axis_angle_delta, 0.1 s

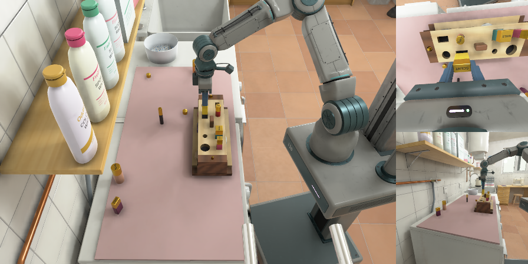R 443 -294 186, 0 0 -100, 25 97 0, 39. Base. Camera 692 601 1038, -16 -65 -75, -97 25 -1

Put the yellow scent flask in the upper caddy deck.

position: 0.0 0.0 -0.9; rotation: -0.65 -0.42 -0.63 0.7; gripper: 3.1
base: 0.0 0.0 0.0
